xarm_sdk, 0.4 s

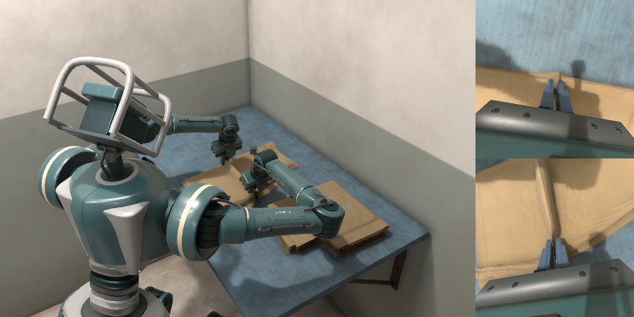R 486 -121 33, 27 41 -87, 84 -54 1, 6. L 603 55 32, 19 28 -94, 84 -54 0, 7. Base. Camera -509 -642 917, 72 41 -56, 46 -88 -5
right.set_servo_cartesian([485.8, -121.4, 32.8, 179.5, -29.6, 57.8])
right.set_gripper_position(50)
left.set_servo_cartesian([603.1, 54.9, 32.1, 179.8, -19.9, 57.4])
left.set_gripper_position(54)
base.move(0.0, 0.0, 0.0)

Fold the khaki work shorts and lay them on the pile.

right.set_servo_cartesian([486.1, -121.2, 66.1, 179.5, -29.5, 57.7])
right.set_gripper_position(0)
left.set_servo_cartesian([602.9, 55.4, 65.1, 179.8, -19.9, 57.3])
left.set_gripper_position(1)
